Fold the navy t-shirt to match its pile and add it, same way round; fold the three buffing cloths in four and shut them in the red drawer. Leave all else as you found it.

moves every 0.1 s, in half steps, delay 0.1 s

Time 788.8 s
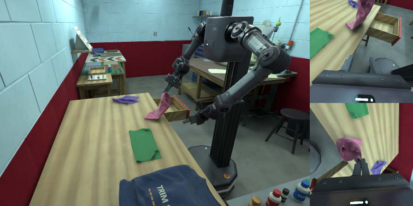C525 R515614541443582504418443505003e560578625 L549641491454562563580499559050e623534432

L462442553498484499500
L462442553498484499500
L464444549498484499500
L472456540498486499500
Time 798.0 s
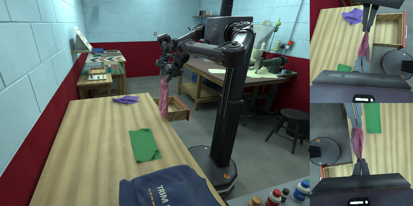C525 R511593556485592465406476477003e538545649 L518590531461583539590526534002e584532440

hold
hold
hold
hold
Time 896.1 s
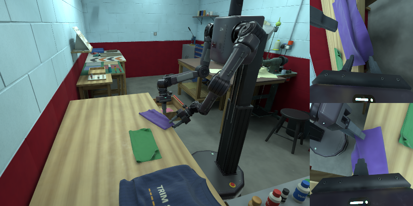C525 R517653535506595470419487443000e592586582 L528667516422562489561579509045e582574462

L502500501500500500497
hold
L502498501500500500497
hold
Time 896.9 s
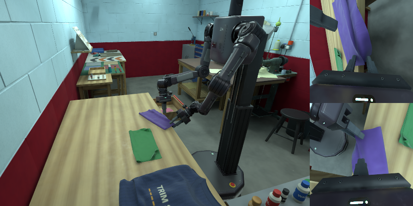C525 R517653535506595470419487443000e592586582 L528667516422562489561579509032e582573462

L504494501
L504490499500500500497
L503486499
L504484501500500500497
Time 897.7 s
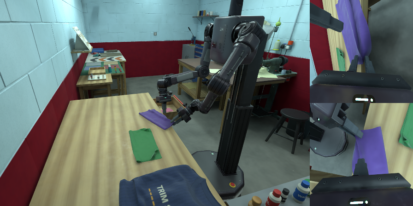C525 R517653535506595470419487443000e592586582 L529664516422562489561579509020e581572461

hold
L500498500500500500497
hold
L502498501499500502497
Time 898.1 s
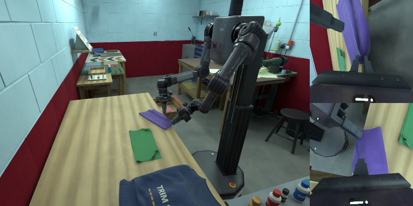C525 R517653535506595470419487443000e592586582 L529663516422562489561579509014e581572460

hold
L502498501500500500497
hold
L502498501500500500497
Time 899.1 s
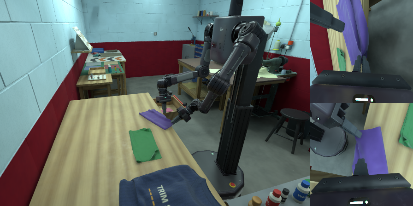C525 R517653535506595470419487443000e592586582 L529663516422562489561579509004e581572460

hold
hold
L502498501500500500514
L504502501
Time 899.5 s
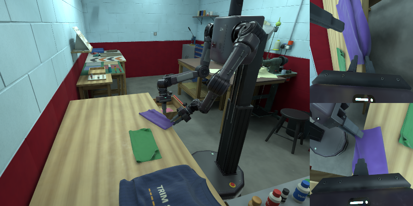C525 R517653535506595470419487443000e592586582 L529663516422562489561579509022e581572460

L504508501500500500510
L502512501
L500514500
L502514501
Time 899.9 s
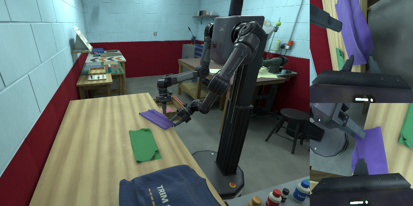C525 R517653535506595470419487443000e592586582 L529665516422562489561579509045e582573461

L503512503
L508508503
L512502502
hold
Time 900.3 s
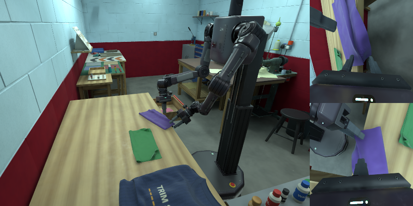C525 R517653535506595470419487443000e592586582 L529668517422562489561579509045e583574463

L504498499
hold
hold
hold
L502494501500500500497
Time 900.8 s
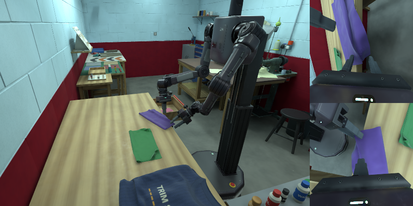C525 R517653535506595470419487443000e592586582 L530668516422562489561579509045e583574463

L500490500
L500488500
L502488501
L504488501499500502497
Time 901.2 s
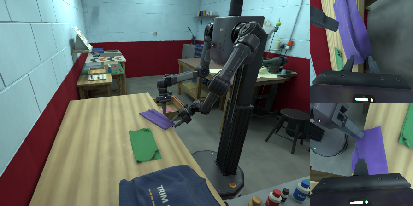C525 R517653535506595470419487443000e592586582 L530666516422562489561579509042e583573462

L504486501
L502486501500500500497
L498490499
L496494501500500500497
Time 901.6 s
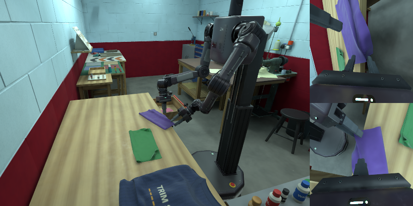C525 R517653535506595470419487443000e592586582 L530664516422562489561579509036e582572461

L496496499
L498498499500500500497
hold
L502498501500500500497
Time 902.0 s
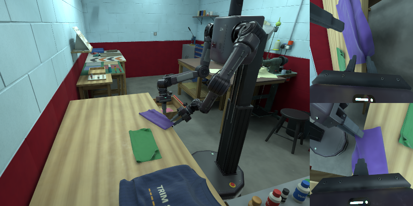C525 R517653535506595470419487443000e592586582 L529663516422562489561579509030e581572460

hold
L502498501499500502497
hold
L502500501500500500497
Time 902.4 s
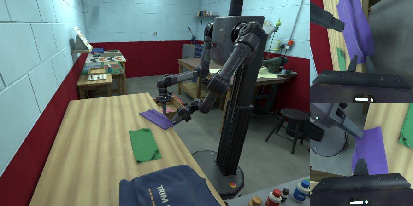C525 R517653535506595470419487443000e592586582 L529663516422561489561579509024e581572460

hold
L502498501500500500497
hold
L502498501500500500497
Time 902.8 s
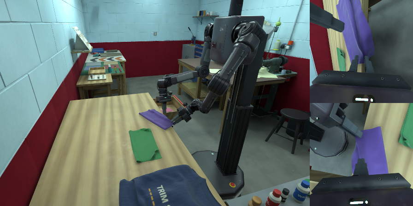C525 R517653535506595470419487443000e592586582 L529663516422562489561579509018e581572460

hold
L503500499500500500497
hold
L502498501500500500497
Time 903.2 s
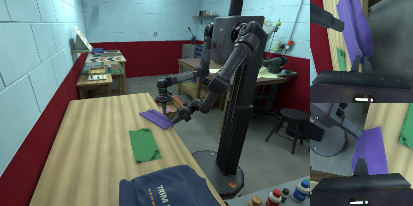C525 R517653535506595470419487443000e592586582 L529663516422562489561579509012e581572460

hold
L502498501500500500497
hold
hold
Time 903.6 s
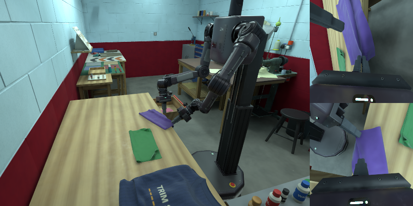C525 R517653535506595470419487443000e592586582 L529663516422562489561579509003e581572460

hold
hold
hold
hold
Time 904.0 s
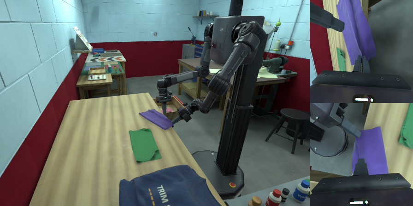C525 R517653535506595470419487443000e592586582 L529663516422562489561579509003e581572460

hold
hold
hold
hold
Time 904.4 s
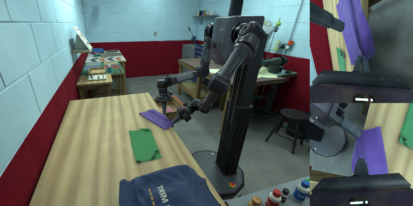C525 R517653535506595470419487443000e592586582 L529663516422562489561579509003e581572460

L502492501499500504500
L502486501498500506500
L500480500500500506500
L499476502499500508500
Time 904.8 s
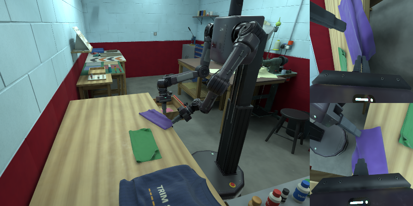C525 R517653535506595470419487443000e592586582 L529661516421560489559580508003e581572461

L499476502497500508500
L502482501498500506500e501500503
L503490499
L503496499
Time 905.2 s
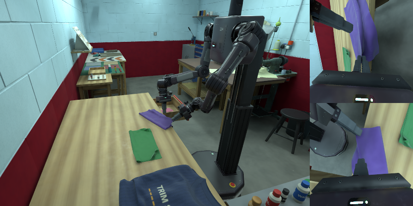C525 R517653535506595470419487443000e592586582 L529657516418556488556583507003e579571462

hold
hold
hold
hold
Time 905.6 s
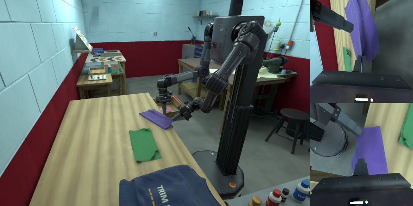C525 R517653535506595470419487443000e592585582 L529657516418556488555583507003e579571462

hold
R504500501499500502500
R504502506497502508500
R508504514495502513500
R512510519492504521500
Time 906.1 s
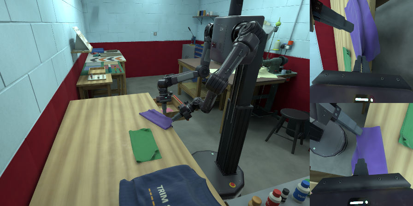C525 R517654536504595469419485443000e593586584 L529657516418556488555583507003e579571462

R514516520487504529500
R509518516486504533500
R503520510486506533500
R495524502486506533500
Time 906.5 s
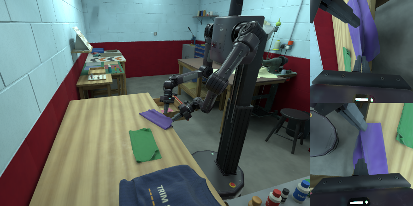C525 R519657540485591462422465448000e605588597 L529657516418556488555583507003e579571462

R492526499486506533500
R492522497488504526500
R496514499494502517500
R498506499497502509500
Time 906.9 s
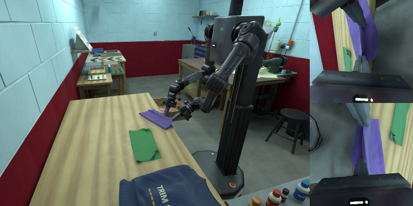C525 R518662540463581454431443455000e612588605 L529657516418556488555583507003e579571462

hold
hold
hold
L501492498
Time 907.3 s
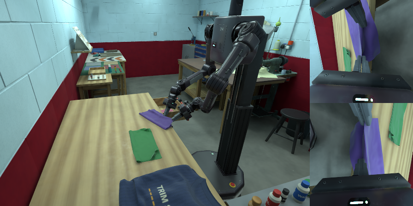C525 R517663540460579453433440457000e613588606 L529657516418556488555583507003e579571462

L497484497502500501500e505498487
L494474493e510498478
L492468493e512498474
L493466491e510496474
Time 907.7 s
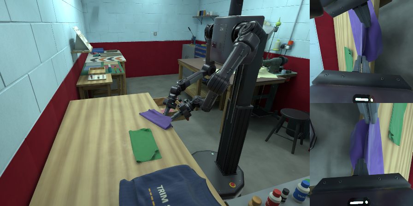C525 R517663540460579453433440457000e613587606 L528653515418556488555583508003e580571460

L493468491
L494474493
L495480496
L497488497
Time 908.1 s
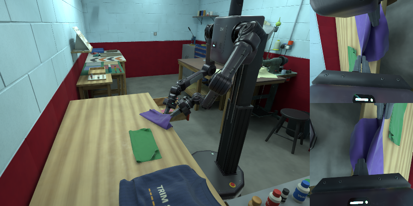C525 R517663540460579453433440457000e613588606 L526647513418556488555583508003e581569455

hold
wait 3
R501500498
R500500494
R500498489
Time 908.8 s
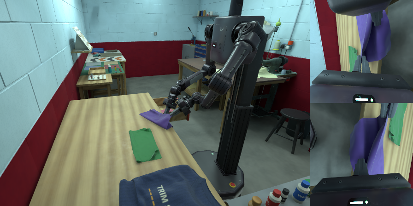C525 R517663539460579453433440457000e612588606 L526646513418556488555583508003e580568454

R500498489501500498500
R500500489e495502485
hold
R501502496
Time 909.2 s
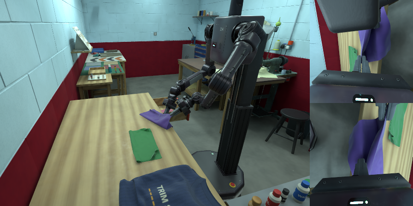C525 R517663537461579454432441456000e612588604 L526646513418556488555583508003e580568454

R502504501
R502504501
hold
R502508501
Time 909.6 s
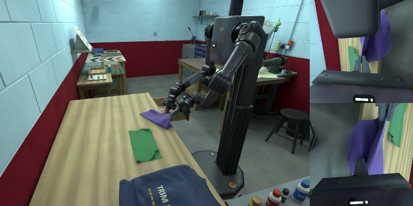C525 R517664537460579453432441457000e611588603 L526646513418556488555583508003e580568454

hold
R502500501
hold
R502500501
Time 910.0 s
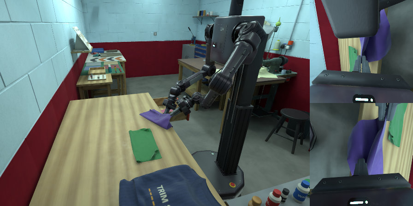C525 R517664537460579453432441457000e611588603 L526646513418556488555583508003e580568454

hold
hold
hold
hold
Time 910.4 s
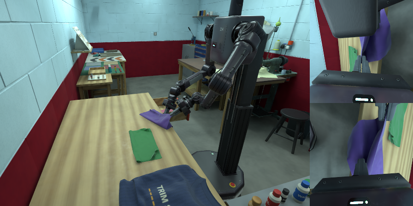C525 R516664537461579453432441457000e611588603 L526646513418556488555583508003e580568454

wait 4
R502502501
R501502498
R497502497
R490502492
R487502489
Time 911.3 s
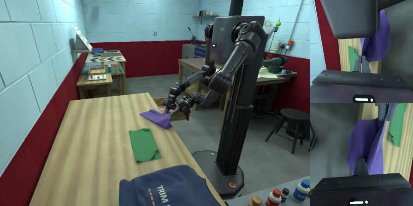C525 R516664536460579453432441457000e611588603 L526646513418556488555583508003e580568454

R486502486
R486502486
R488502487
R487502489
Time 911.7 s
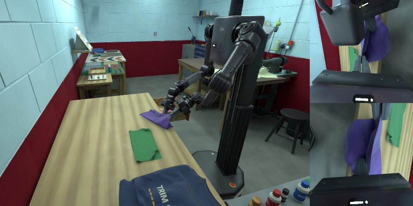C525 R513664534460579453432441456000e608588601 L526646513418556488555583508003e580568454

R488502491
R492502493
hold
hold
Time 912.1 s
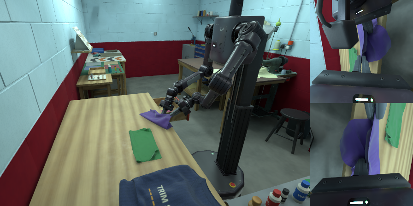C525 R511664532461579453432441456000e605588600 L526646513418556488555583508003e580568454

hold
hold
R500502500
R502500501
R507492505499500497500
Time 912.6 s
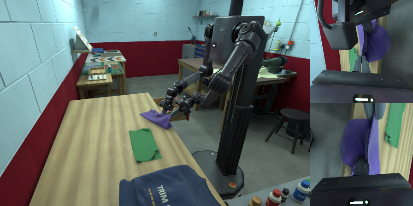C525 R510664532461579453432441456000e605588600 L526646513418556488555583508003e580568454

R512484507496500494500
R519478507493498489500
R525478503490496486500
R526486493487496483500
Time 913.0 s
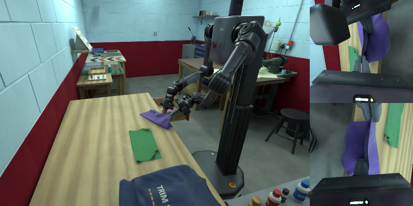C525 R513661533465580451430443458000e607588600 L526646513418556488555583508003e580568454

R524494481486496480500
R521498472486496480500
R521498467485496482500e478500468
R519500466487496483500
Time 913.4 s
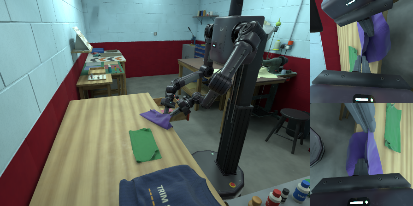C525 R518660529477579442423449461000e605588597 L526646513418556488555583508003e580568454

R517504466488496481500
R512508468490496481500
R508512471491498484500
R506510479493498489500
